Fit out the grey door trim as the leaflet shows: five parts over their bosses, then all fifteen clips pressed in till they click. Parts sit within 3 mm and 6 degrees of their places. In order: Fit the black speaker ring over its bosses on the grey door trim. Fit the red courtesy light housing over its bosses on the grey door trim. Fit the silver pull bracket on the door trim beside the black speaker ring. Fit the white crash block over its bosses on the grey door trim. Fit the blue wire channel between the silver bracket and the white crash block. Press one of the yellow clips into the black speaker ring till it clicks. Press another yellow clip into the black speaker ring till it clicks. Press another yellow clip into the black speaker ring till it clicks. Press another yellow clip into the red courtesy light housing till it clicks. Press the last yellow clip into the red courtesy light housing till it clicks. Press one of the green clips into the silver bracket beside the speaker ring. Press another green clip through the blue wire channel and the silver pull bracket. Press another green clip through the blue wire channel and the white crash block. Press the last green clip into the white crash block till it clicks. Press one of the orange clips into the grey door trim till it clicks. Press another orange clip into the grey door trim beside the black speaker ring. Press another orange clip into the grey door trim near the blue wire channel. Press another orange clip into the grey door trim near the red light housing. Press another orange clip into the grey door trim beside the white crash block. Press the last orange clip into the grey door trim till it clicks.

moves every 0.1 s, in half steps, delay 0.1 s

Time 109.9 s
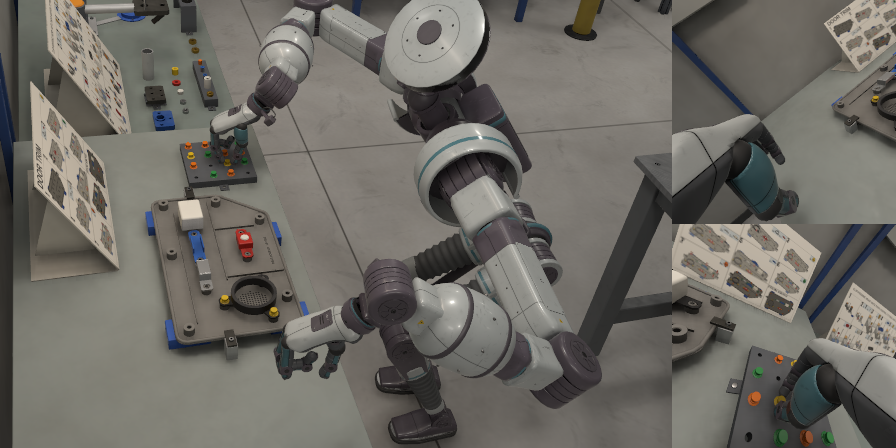C540 R459830700499600500400499506001t521543654i524574656m509554593e507774812 L520794490499600500599501514029t522476653i522407655m509446592e642798507

Rt501507497i501493497m500499496
Rt501509498i501492498m500499496
R502502499m500500496
R502498499m500500496
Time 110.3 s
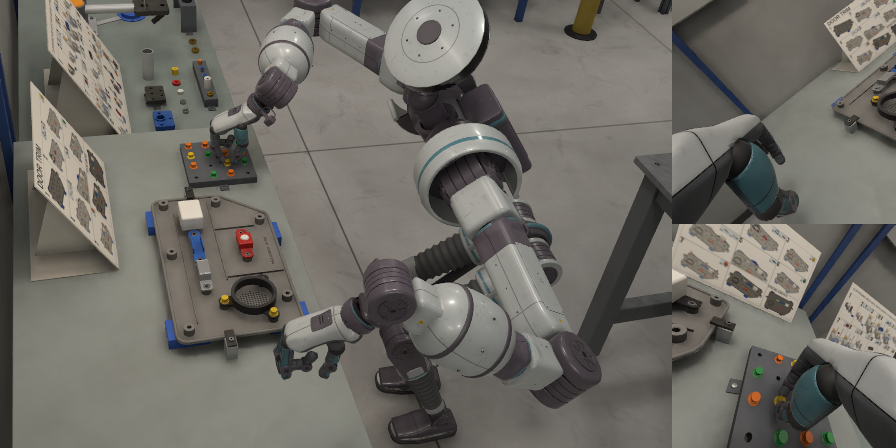C540 R459831700499600500400499506000t521543653i524573655m509553588e507774812 L520794490499600500599501514029t522476653i522407655m509446592e642798507

R500492500
R500476500m500500496e500482500
R499456498
R502432489500502500500m500500496
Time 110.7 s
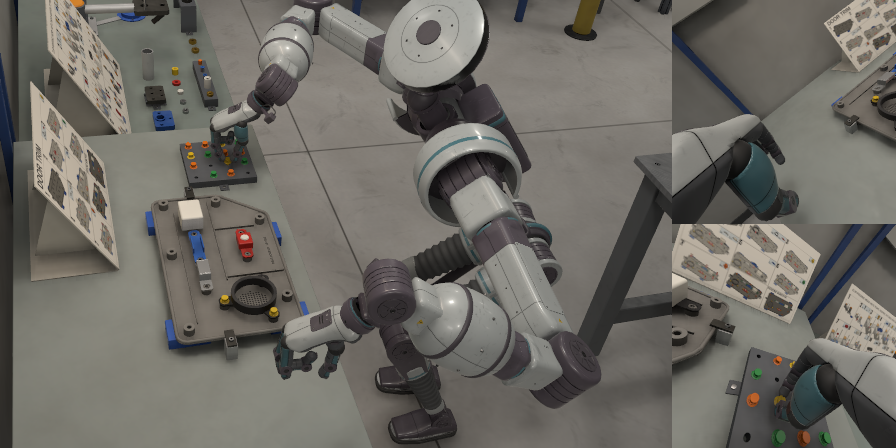C540 R459827700499600500400499506000t521543654i524574655m509554584e507773812 L520794490499600500599501514029t522476653i522407655m509446592e642798507

R507418475
R513416451502504499500m500501497e453452450
R521424427502506499500e435448429
R526440407502506499500e422452404
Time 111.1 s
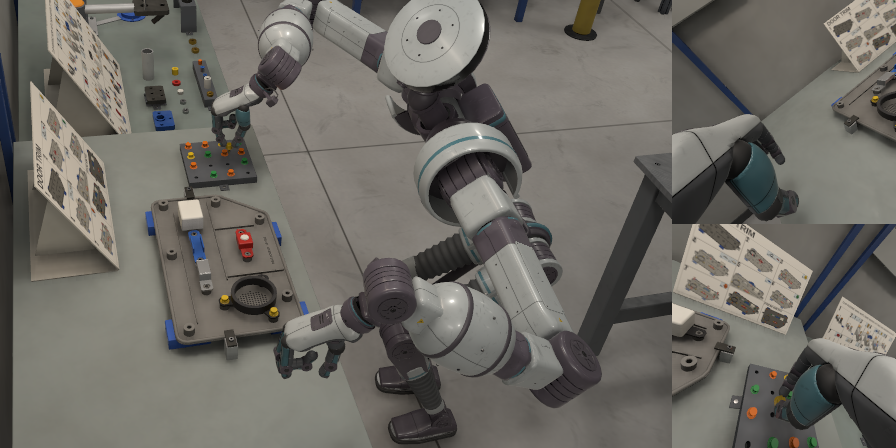C540 R461811693499600500400499508000t521543654i524574655m509554580e502766807 L520793490499600500599501514029t522476653i522407655m509446592e642798507

R530460396502504499500m500501499e420462395
R531476390500504500500e424460382
R533488389500506500500e436440379
R533498389e450420375
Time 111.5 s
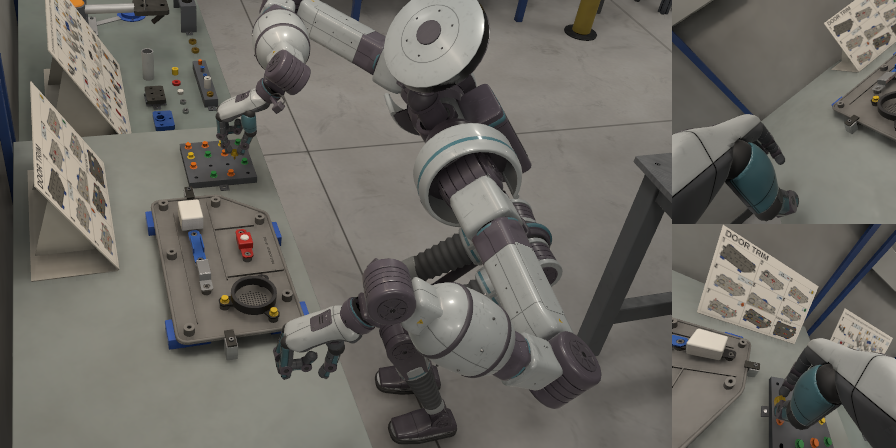C540 R468804672499600500401499512001t521543654i524574655m509555579e487757786 L520794490500600500599500514029t522476653i522407655m509446592e642798507

R533498389502504499500e460422371
R535502390500504497500e466442369
R534500388499506498500e477434368
R533500389e484444367
